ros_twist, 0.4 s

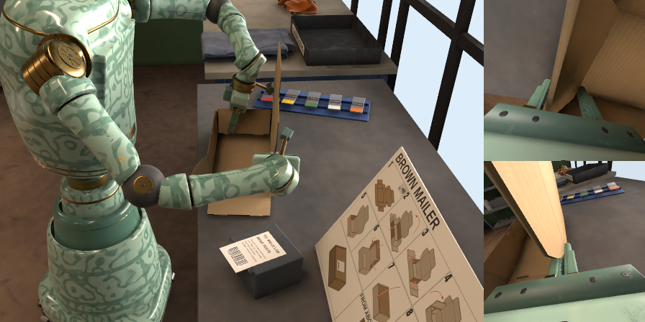R 557 -106 74, -5 93 -36, 100 4 -3, 3. L 423 118 41, -27 -1 -96, 7 -100 0, 53. Base. Camera 555 -1218 794, -6 83 -55, 100 7 0

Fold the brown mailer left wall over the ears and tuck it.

right_twist: {linear: {x: 0.000, y: 0.000, z: 0.000}, angular: {x: 0.00, y: 0.00, z: 0.00}}
right_gripper: {position: 0.000}
left_twist: {linear: {x: -0.003, y: 0.013, z: -0.036}, angular: {x: 0.15, y: 0.01, z: -0.01}}
left_gripper: {position: 0.012}
cmd_vel: {linear: {x: 0.000, y: 0.000}, angular: {z: 0.000}}
